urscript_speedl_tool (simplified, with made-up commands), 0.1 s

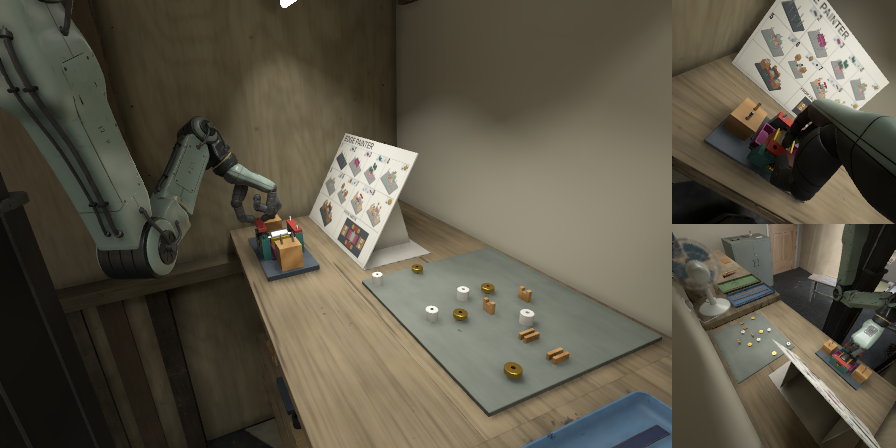R -220 349 925, -2 99 -10, 93 5 36, 6, tips 23 37 129, 25 70 131, 8 54 76, -14 52 67. Base. Camera 1277, -2 37 93, 100 7 0

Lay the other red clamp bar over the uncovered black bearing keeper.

speedl(in_tool([-0.001, 0.001, 0.020, -0.05, 0.00, -0.04]), a=5)
rq_move(255)
set_thumb([0.000, 0.000, 0.000])
set_index([0.000, 0.000, 0.000])
set_middle([0.000, 0.000, 0.000])
set_ring([0.000, 0.000, 0.000])
set_base([0.000, 0.000, 0.00])
